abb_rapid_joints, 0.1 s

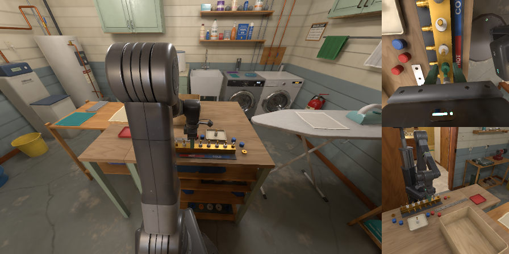R joints 24 21 97 0 63 -91, 402 -221 922, 0 0 -100, -92 39 0, 37. Torso joints 357. Base. Camera -87 -31 1415, 76 -28 -58, -35 -94 0
MoveAbsJ [23.7,20.8,96.7,0.1,62.7,-90.7], vmax, fine, tool0;
g_MoveTo 36.6;
Set_torso [356.8];
Set_base [0.0,0.0,0.0];

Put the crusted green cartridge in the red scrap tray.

MoveAbsJ [23.7,20.6,96.8,0.1,62.4,-90.7], vmax, fine, tool0;
Set_base [-0.1,-0.1,0.0];
